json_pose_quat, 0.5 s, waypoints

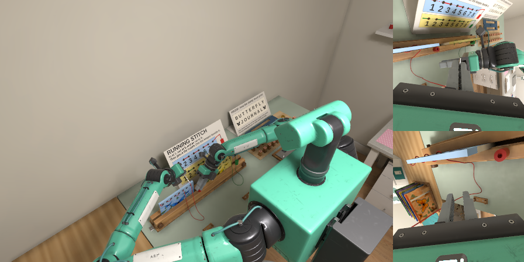R 515 70 178, -1 61 -79, 0 -79 -61, 18. L 534 144 333, 26 -71 -66, -32 -70 63, 3. Base. Camera -138 554 1279, 60 -45 -66, -63 -77 -5
{"right": {"position": [0.515, 0.070, 0.178], "rotation": [0.325, -0.946, -0.002, 0.003], "gripper": 0.018}, "left": {"position": [0.534, 0.144, 0.333], "rotation": [0.370, 0.905, -0.103, 0.184], "gripper": 0.003}, "base": [0.000, 0.000, 0.000]}

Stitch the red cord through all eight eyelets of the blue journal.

{"right": {"position": [0.515, 0.073, 0.176]}, "left": {"position": [0.546, 0.139, 0.197], "rotation": [0.332, 0.943, -0.004, 0.016], "gripper": 0.000}}
